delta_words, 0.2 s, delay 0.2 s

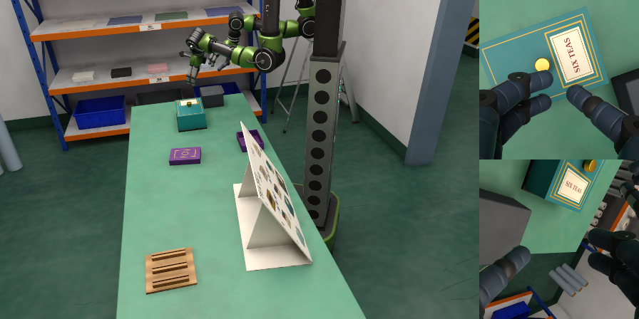R -146 641 1851, -64 72 -26, -48 -65 -59, 50, tips 0 -34 145, 12 33 146, -12 33 146. L -253 663 1720, -30 95 6, 22 1 97, 12, tips 0 15 146, 12 -14 147, -12 -14 146. Base. Camera 867, -2 54 84, 100 5 0

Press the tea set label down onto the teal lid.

R left 1 down 1 away 1 tipaway 0 open 1t500500500i500500500m500500500 L left 1 up 8 near 3 tipaway 1 tipleft 2 open 1t500500500i500500500m500500500 B500500500
